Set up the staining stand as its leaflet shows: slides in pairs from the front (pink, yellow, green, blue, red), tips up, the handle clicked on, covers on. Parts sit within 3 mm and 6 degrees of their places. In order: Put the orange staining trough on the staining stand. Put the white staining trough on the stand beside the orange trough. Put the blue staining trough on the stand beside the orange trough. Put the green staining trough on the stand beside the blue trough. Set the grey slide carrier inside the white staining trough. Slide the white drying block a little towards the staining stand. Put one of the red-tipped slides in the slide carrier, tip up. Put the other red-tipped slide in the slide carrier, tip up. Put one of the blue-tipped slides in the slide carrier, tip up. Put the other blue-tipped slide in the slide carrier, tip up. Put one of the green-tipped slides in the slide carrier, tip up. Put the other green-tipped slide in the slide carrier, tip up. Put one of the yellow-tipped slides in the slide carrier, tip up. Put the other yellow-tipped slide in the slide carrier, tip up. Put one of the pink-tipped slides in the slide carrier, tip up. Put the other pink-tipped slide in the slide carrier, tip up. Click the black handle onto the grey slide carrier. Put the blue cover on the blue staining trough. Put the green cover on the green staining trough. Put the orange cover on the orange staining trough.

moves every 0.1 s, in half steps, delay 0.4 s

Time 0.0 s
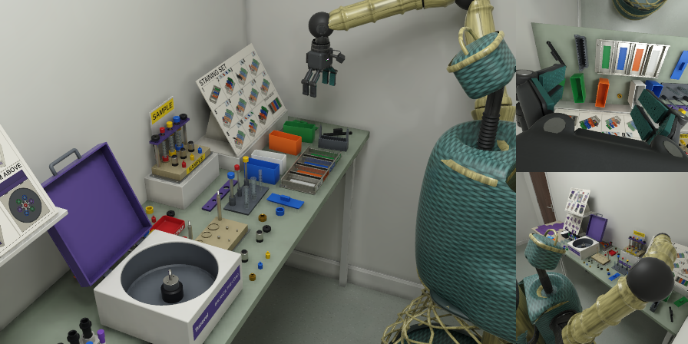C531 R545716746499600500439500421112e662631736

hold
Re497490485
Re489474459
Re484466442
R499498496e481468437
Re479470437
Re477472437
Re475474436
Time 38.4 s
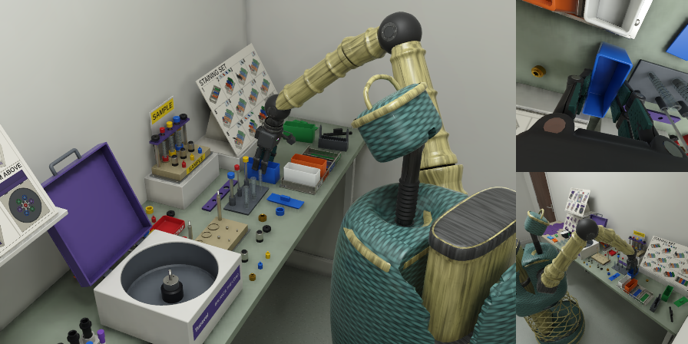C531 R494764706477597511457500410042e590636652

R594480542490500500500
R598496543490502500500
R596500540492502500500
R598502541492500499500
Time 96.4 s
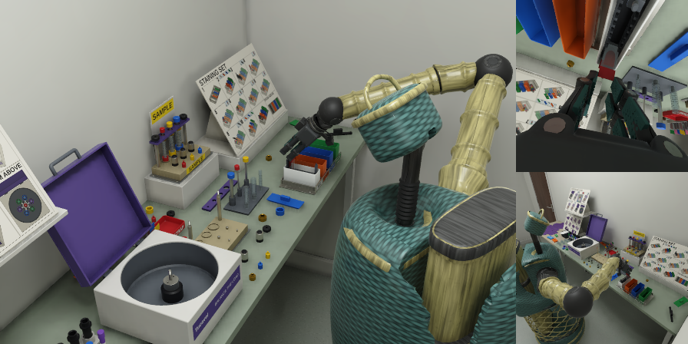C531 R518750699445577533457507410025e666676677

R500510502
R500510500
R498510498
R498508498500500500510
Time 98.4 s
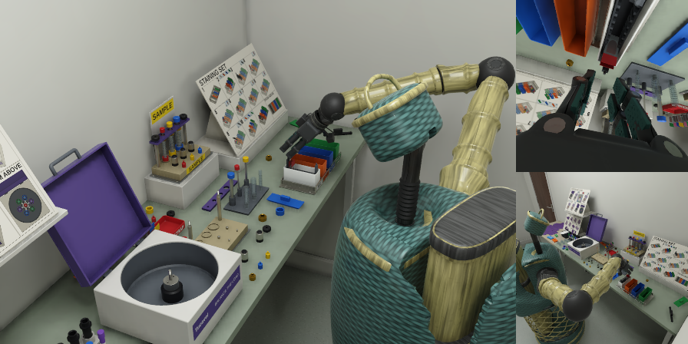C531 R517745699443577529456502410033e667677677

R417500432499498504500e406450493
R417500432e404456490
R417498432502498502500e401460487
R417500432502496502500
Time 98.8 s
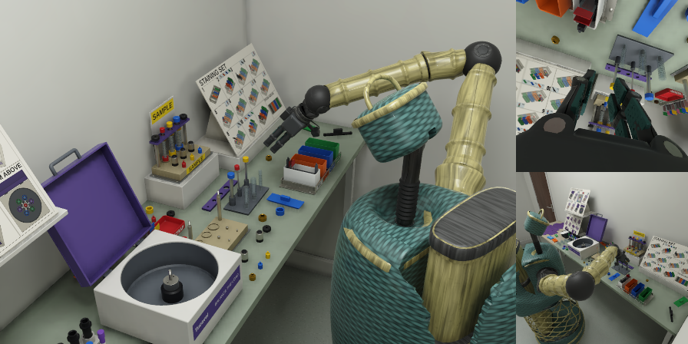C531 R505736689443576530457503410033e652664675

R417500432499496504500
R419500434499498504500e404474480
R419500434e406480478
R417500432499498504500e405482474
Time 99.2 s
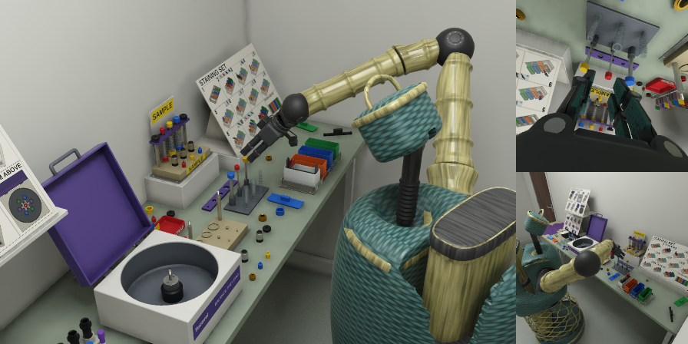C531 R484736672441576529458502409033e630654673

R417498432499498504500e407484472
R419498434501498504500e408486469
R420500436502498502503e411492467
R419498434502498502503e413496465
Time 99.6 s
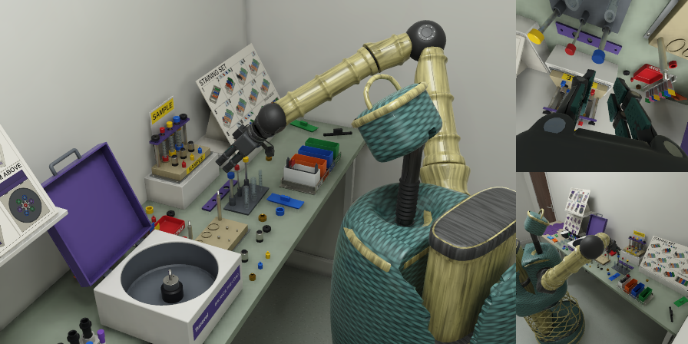C531 R465736657440574528459502409033e608647668

R419498432499498504500
R419500434499498504500
R419498434501496504500e416502460
R419500432e418508460
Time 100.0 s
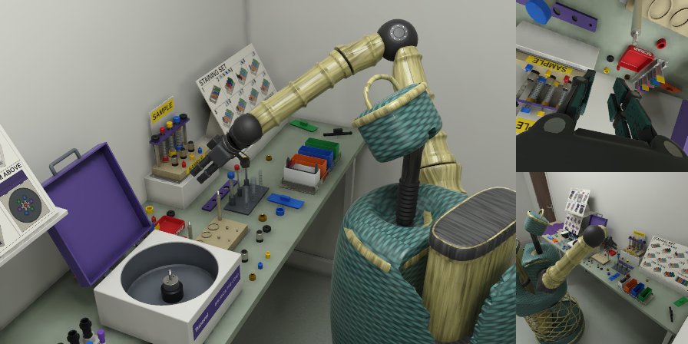C531 R447736643438573528460501408035e587644661

R422506437e422512459
R429514442499498504500e428516460
R445528455e438516470
R468544474e452520483
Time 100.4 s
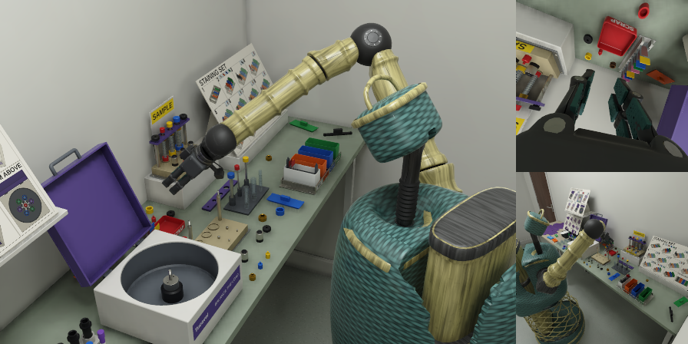C531 R428735628436572527462501408036e567644652

R484552487e465520493
R495552495e475520501
R500538500
R502518500
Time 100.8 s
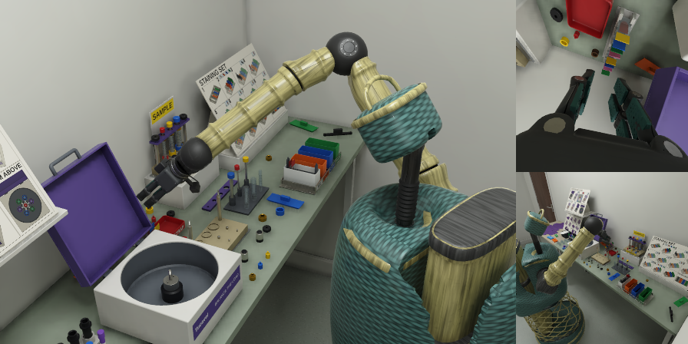C531 R414738616435571526463500407036e551647643

hold
hold
hold
R502512500
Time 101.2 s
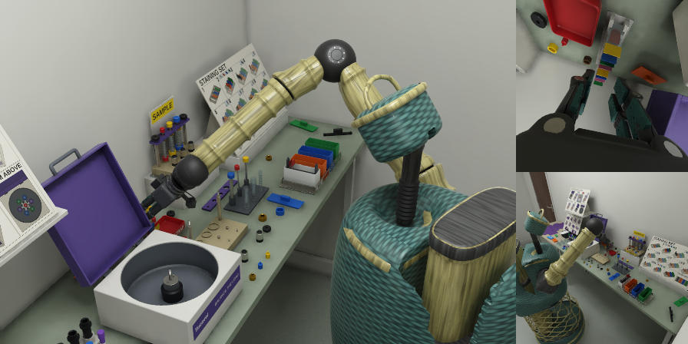C531 R411750614434571526463500407036e544651643

R502522500
R502526500
R502524500
R502514500
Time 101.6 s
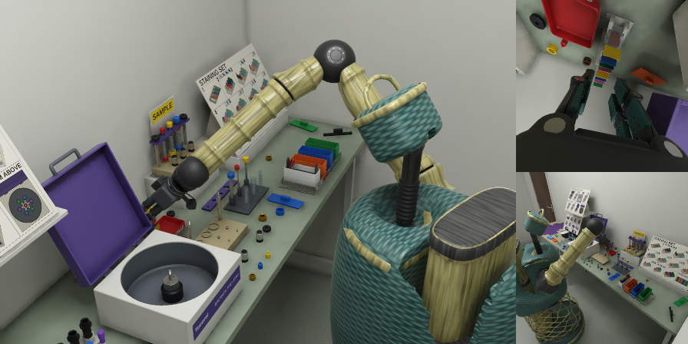C531 R411750614434571526463500407036e544651643

hold
hold
R500500500500500500486
R500500500
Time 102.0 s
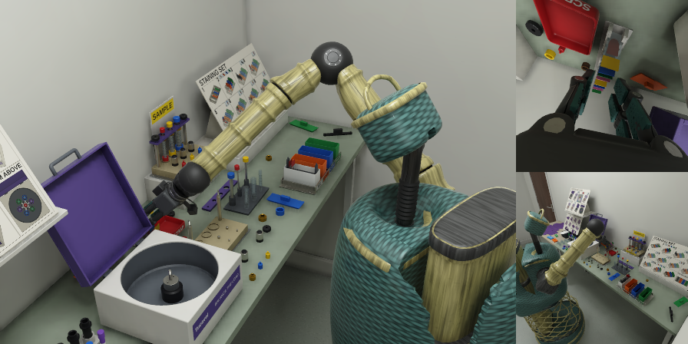C531 R411755614434571526463500407036e542653643

hold
hold
hold
R500500500500500500496
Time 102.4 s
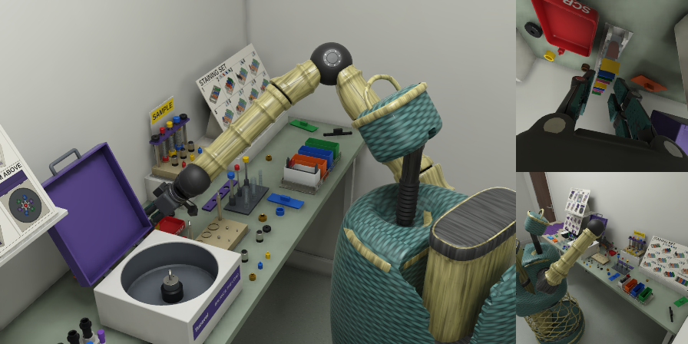C531 R411756614434571526463500407027e542653643

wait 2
R500464500
R500428500e531472496
R502402498e539468497
R502396500e541468498
R511396508e548468503
R525402519e559470511
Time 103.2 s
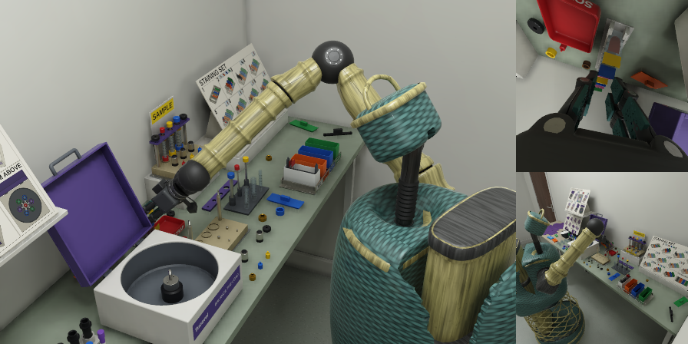C531 R411751614434571526463500407025e543652642

R551428540502500498500e573474524
R571458556504500499500e583478534
R582482564504502499500e587484537
R587496567505502497500e586490539
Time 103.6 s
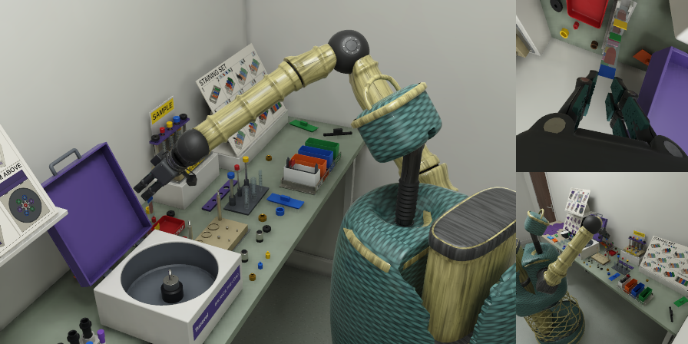C531 R413728615434571526463500407025e553644642

R587502567505502497500e587496537
R587502567505502497500e589500535
R587502567505504497500e591504535
R587502567e593506534
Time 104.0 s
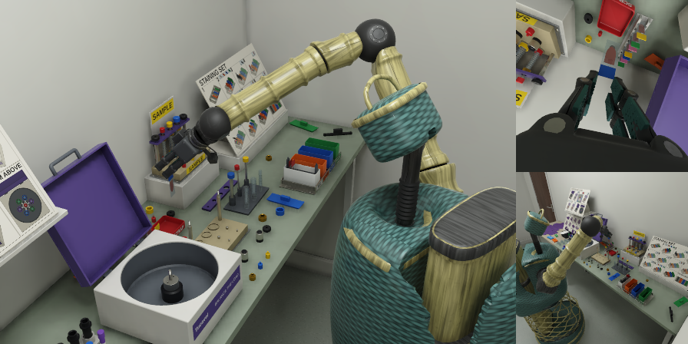C531 R430720627435570528463503407025e571640649

R587502567502502498500e594508532
R587500567505502497500e594512528
R587500565505502497500e595518526
R586502565505502497500e595522524
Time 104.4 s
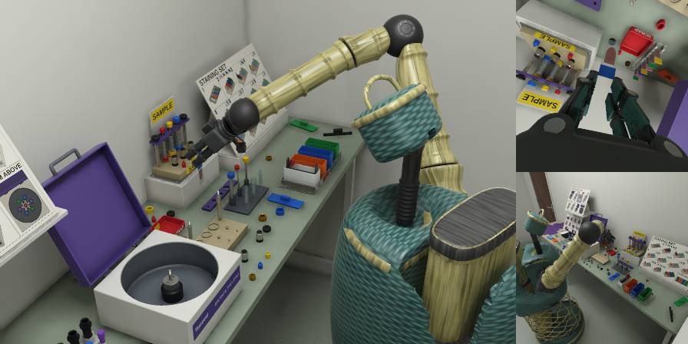C531 R449720642436570532461506408025e591639657

R585500567505504497500e598526522
R587500567e598532520
R585500567505502497500e599534516
R585500567505502497500e599540514
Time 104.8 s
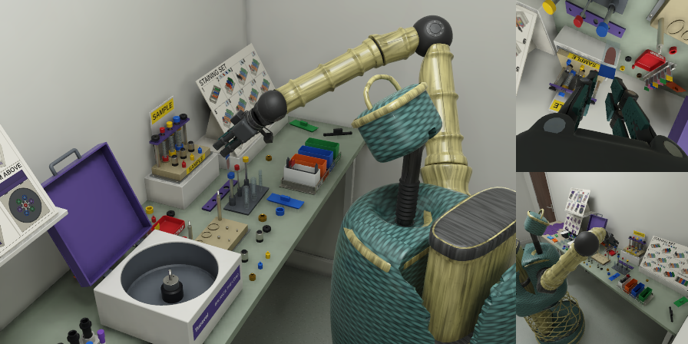C531 R466720655437570534460509409025e613642663

R586502565e597544512
R585500567504504499500e598548510
R587500567505504497500e597554506
R584502565505502497500e592562507
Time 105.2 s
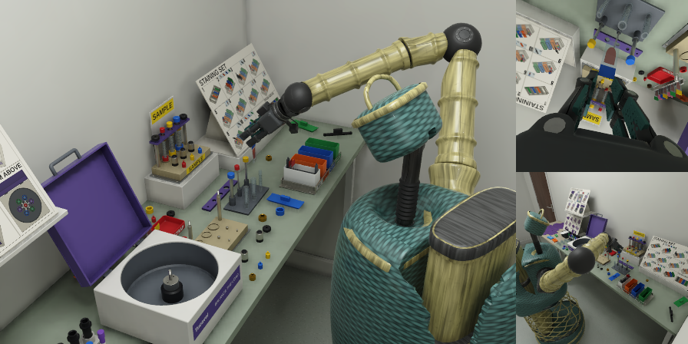C531 R488720672439570537459513410025e636650668

R573512556505502497500e579582521
R559526546e561582524
R537544531502502498500e536558517
R518552514e516536513
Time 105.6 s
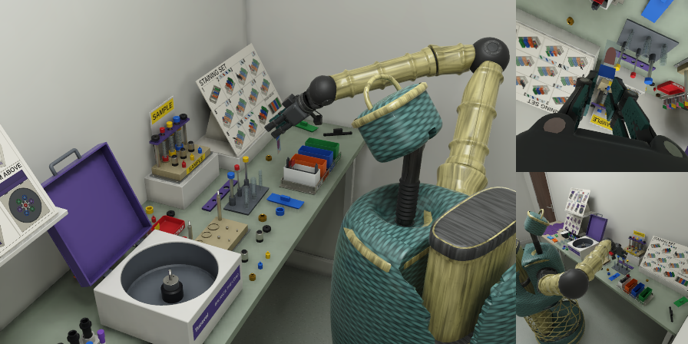C531 R508720686440569540458515411025e658661670

R506558503
R500560500
R500556498
R498546498
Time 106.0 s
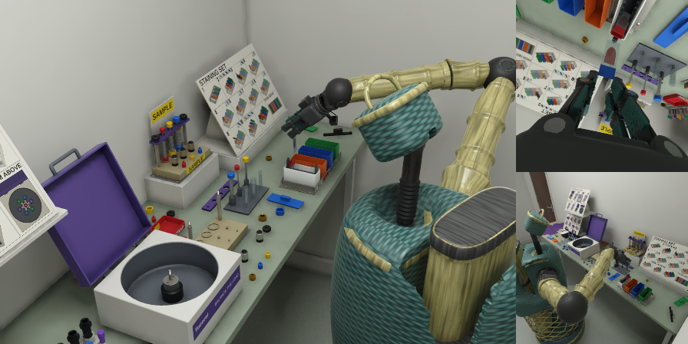C531 R519727695441569542457517411025e672677674

R498528498
hold
hold
R498498498
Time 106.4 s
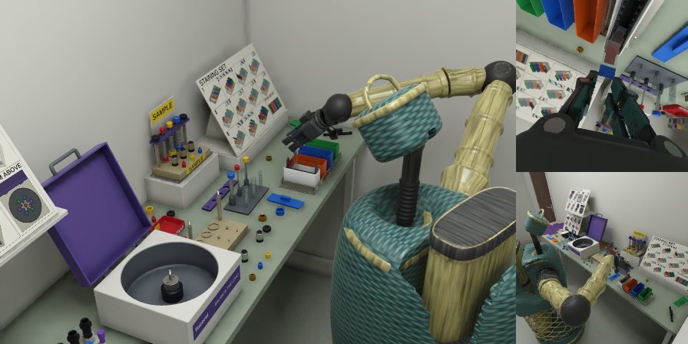C531 R520740695441569542457518411025e672682677

hold
R498504500
R498508498
R498510498498500498500
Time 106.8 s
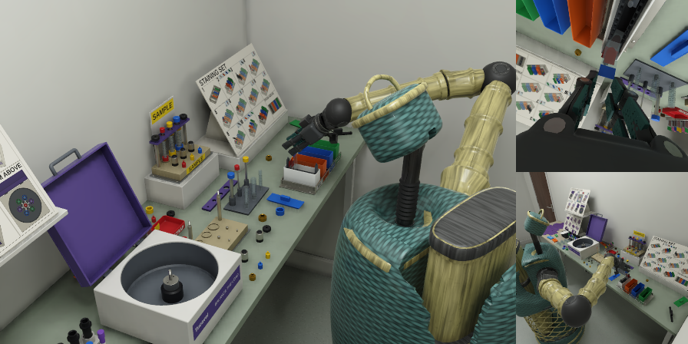C531 R519742695441569542457518411025e671683678

R498510500
R500508500
R500504498
R501502496
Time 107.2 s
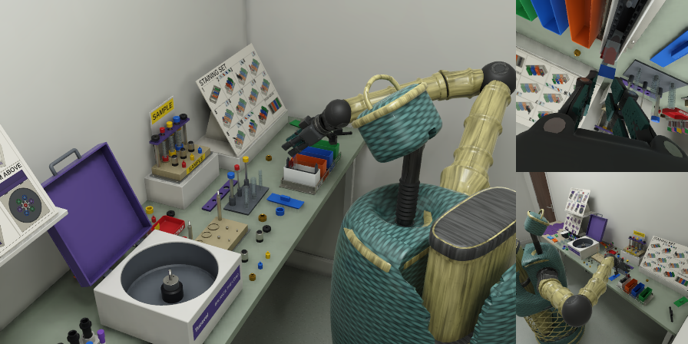C531 R519743695442569542457518411025e671683678

R499504496
R498506500
R501506504495500503500
R503504507491500504500
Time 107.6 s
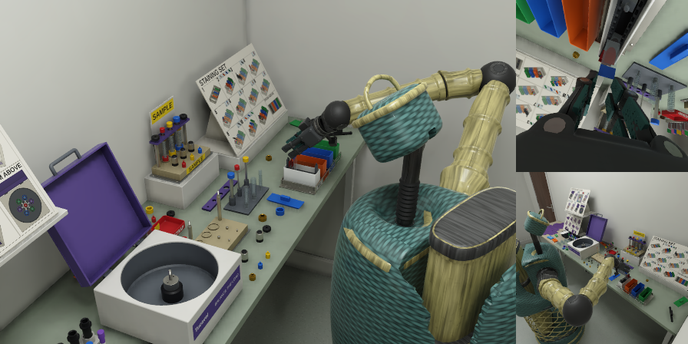C531 R519745695442570542457517411025e670683678

R505504507491500504500
R503506507493500505500
R501508506493500505500
R503508507491500502500
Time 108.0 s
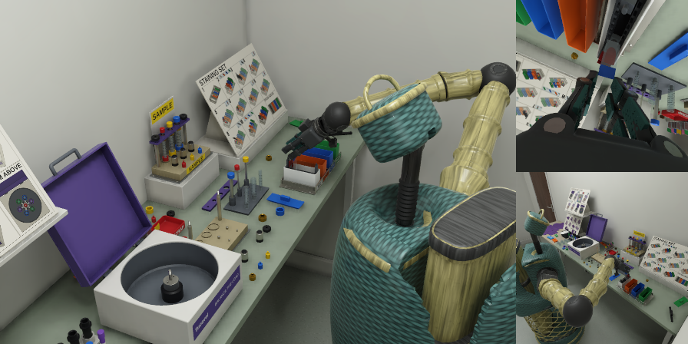C531 R519746695441570540457515411025e671684679

R505508507493500503500
R503508505493502503500
R503508505495502503500
R502510502496500501500
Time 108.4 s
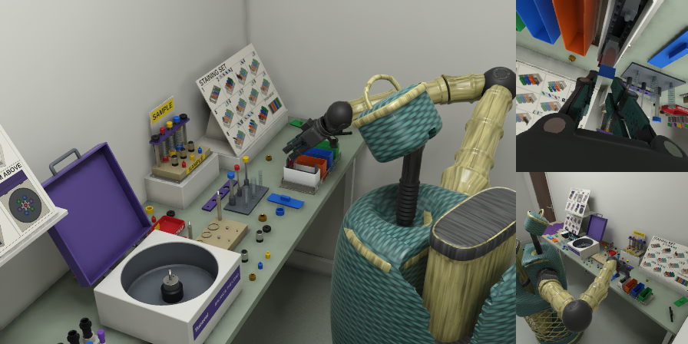C531 R520748697439570536457508410025e674687679

R502510502496500501500
R500510502496500501500
R500510500e503514505
R500510498
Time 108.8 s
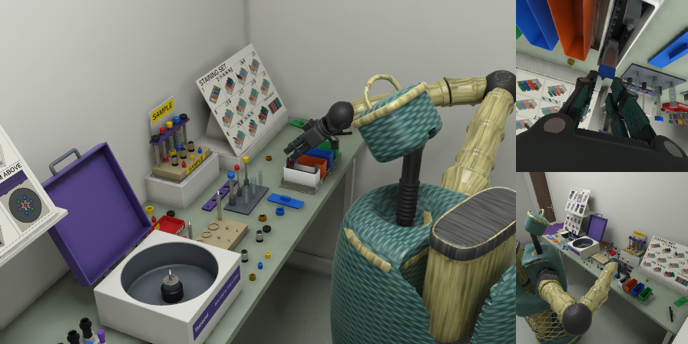C531 R521750698437571533456503410025e675690679

R500510498500500500510
R498508498500500500508
hold
R500500500
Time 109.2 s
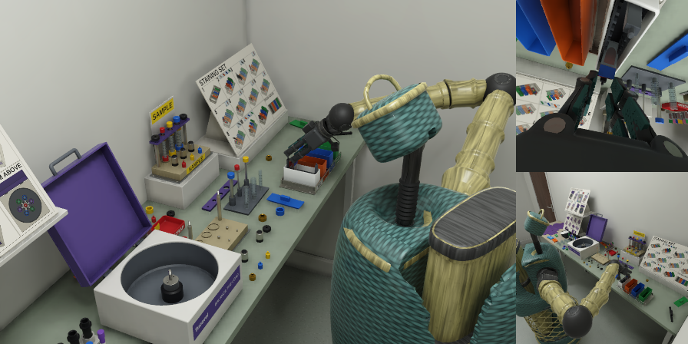C531 R521752699437571531456500410025e676692680

hold
hold
R498494498
R493468495
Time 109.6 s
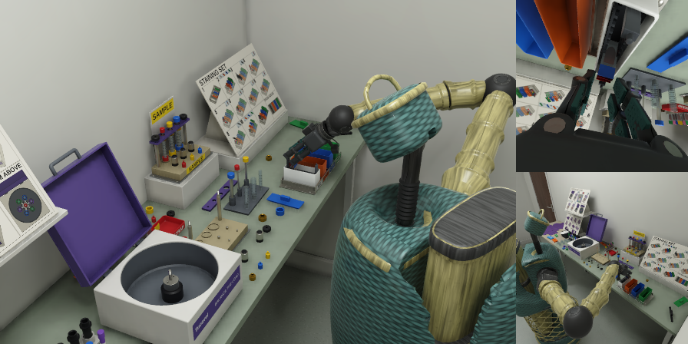C531 R521754699437571531456500410033e676693680

R481442490
R456434475500498498500
R430440460
R419448454500498498500e414426500
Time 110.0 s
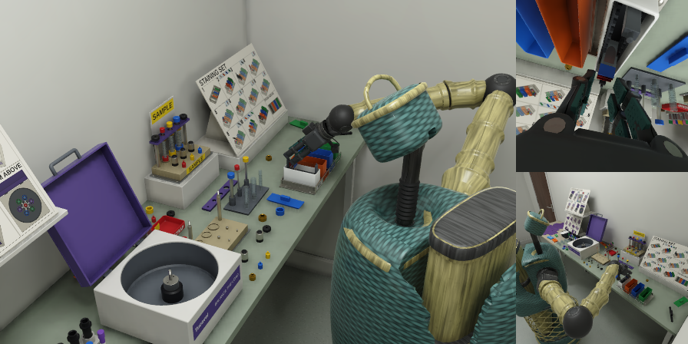C531 R521752698437571531456500410033e676693680

R419450452e415432498
R419452454498498500500e414434494
R415458452498498498500e410438491
R412468447500498498500e405444488
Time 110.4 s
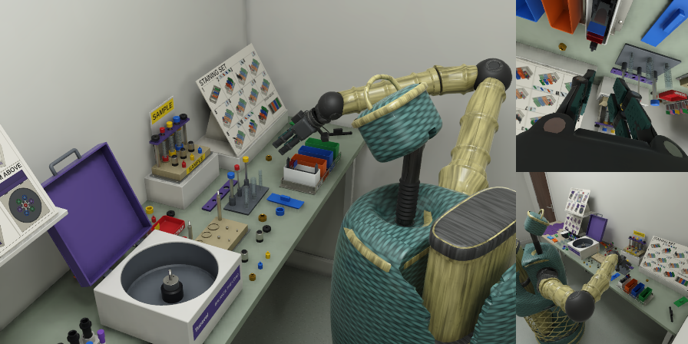C531 R512740694437572531457501410033e667680679

R413480445500496498500e403448488
R413490443e401456487
R413502443500498500500e399464485
R415516443498498500500e397474485
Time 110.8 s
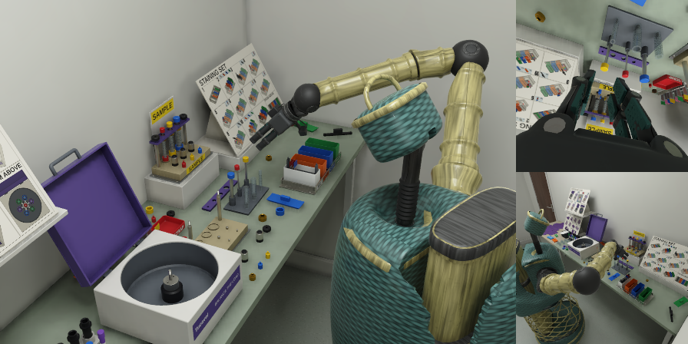C531 R491729682438573529458501409033e647665678

R415522443e397480485
R417530442500498500500e395486484
R419532442500498500500e397490483
R419530444498498500500e400494479
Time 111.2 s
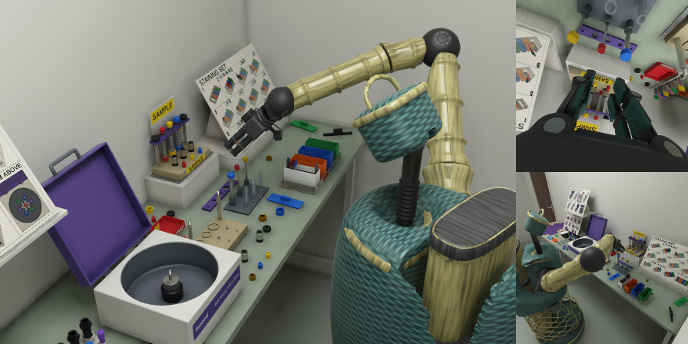C531 R472728669439574528459501409033e624655675

R419528444498498500500e399498475
R417526442e399502473
R415520441500498500500e402504471
R413516441e404508468
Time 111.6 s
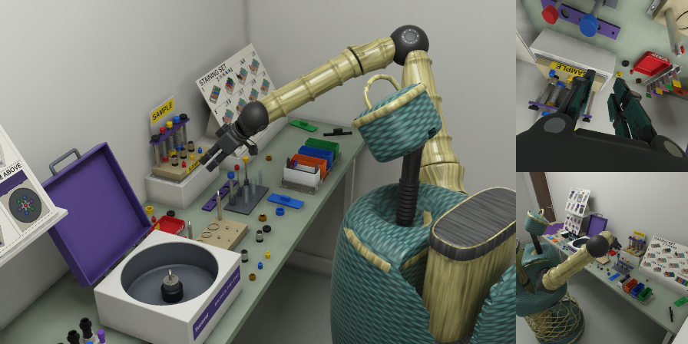C531 R453735657439575527460501408033e600651671

R413514443500498500503e407512464
R413512443e410514461
R413508445500498500500e414516459
R415506445e416518460
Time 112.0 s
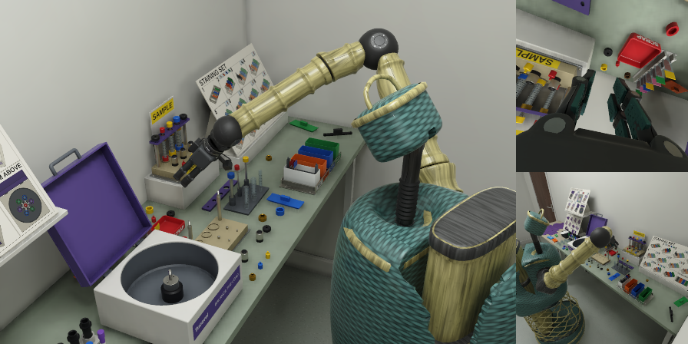C531 R434740644440576526461500408033e577651665

R415506443498498500500e416522458
R419510446e422526459
R427516454e430528460
R451528468e450524472
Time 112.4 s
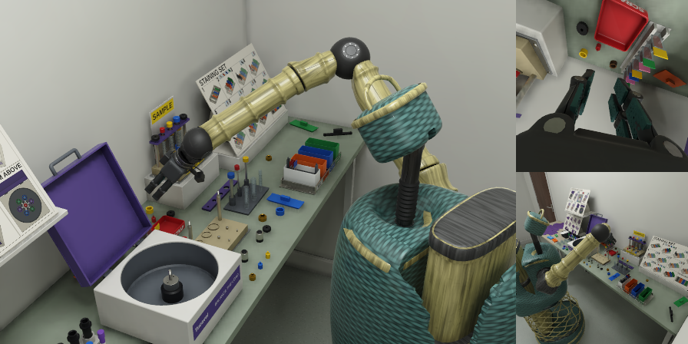C531 R414743632440576525462501407036e556655657

R478534488e472516489
R494522499
hold
hold
